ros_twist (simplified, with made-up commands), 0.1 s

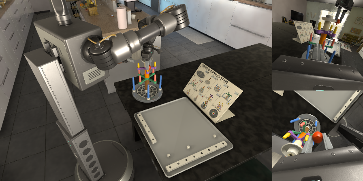R 463 -151 1141, 0 0 -100, -90 -43 0, 33. L 580 130 1028, 6 -100 0, -100 -6 0, 0. Base. Camera -272 -827 1753, 52 57 -64, 71 -70 -5

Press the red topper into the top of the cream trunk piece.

right_twist: {linear: {x: 0.136, y: 0.147, z: 0.123}, angular: {x: 0.00, y: 0.00, z: 0.00}}
right_gripper: {position: 0.000}
left_twist: {linear: {x: 0.000, y: 0.000, z: 0.000}, angular: {x: 0.00, y: 0.00, z: 0.00}}
left_gripper: {position: 0.000}
cmd_vel: {linear: {x: 0.000, y: 0.000}, angular: {z: 0.00}}
